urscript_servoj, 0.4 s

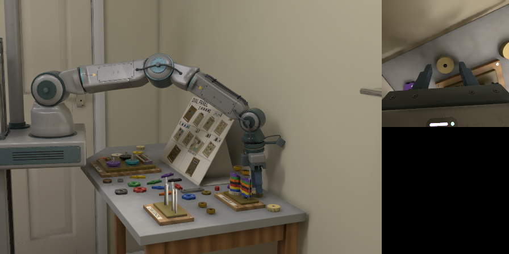R joints 12 75 -27 50 33 55 -30, 717 -271 32, 10 -2 -100, -14 -99 0, 56. Torso joints 563. Base. Camera 172 -1785 513, 20 96 -18, 98 -20 1
servoj([0.2123, 1.3091, -0.4698, 0.8758, 0.5821, 0.9633, -0.5165])
rq_move(126)
set_torso([0.563])
set_base([0.000, 0.000, 0.0000])

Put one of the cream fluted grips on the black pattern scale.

servoj([0.2172, 1.3370, -0.4638, 0.8624, 0.5851, 0.9453, -0.5086])
set_base([0.000, 0.000, -0.0001])
